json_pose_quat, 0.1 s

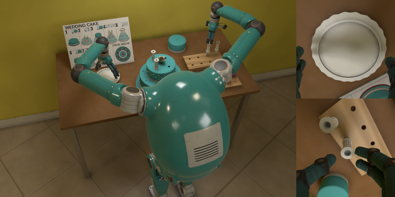R 528 -454 890, 1 1 -100, -78 63 0, 31, tips 0 -24 146, 12 23 147, -12 24 146. L 596 235 785, 0 0 -100, 74 67 0, 126, tips 0 75 146, 12 -75 147, -12 -75 147. Base. Camera -763 486 2104, 61 -24 -76, -37 -93 0
{"right": {"position": [0.528, -0.454, 0.890], "rotation": [0.007, -0.433, 0.901, 0.001], "gripper": 0.031, "thumb": [0.000, -0.024, 0.146], "index": [0.012, 0.023, 0.147], "middle": [-0.012, 0.024, 0.146]}, "left": {"position": [0.596, 0.235, 0.785], "rotation": [0.001, 0.404, 0.915, 0.000], "gripper": 0.126, "thumb": [0.000, 0.075, 0.146], "index": [0.012, -0.075, 0.147], "middle": [-0.012, -0.075, 0.147]}, "base": [0.000, 0.000, 0.000]}

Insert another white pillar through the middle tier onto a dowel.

{"right": {"position": [0.529, -0.453, 0.883], "index": [0.012, 0.023, 0.146], "middle": [-0.012, 0.025, 0.146]}, "left": {"index": [0.012, -0.074, 0.147], "middle": [-0.012, -0.074, 0.147]}}
